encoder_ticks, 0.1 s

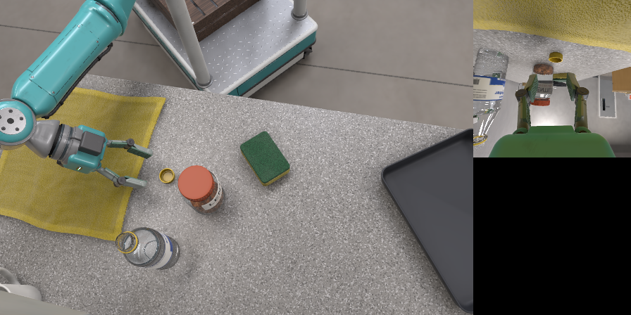R joints 62 65 36 49 -108 79, 813 -602 979, 54 51 -67, -75 65 -11, 53. Camera 1139 -523 1664, -31 11 -94, 59 80 -11
2751,2783,2456,2603,819,2949,53

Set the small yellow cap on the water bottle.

2757,2786,2428,2616,819,2995,53
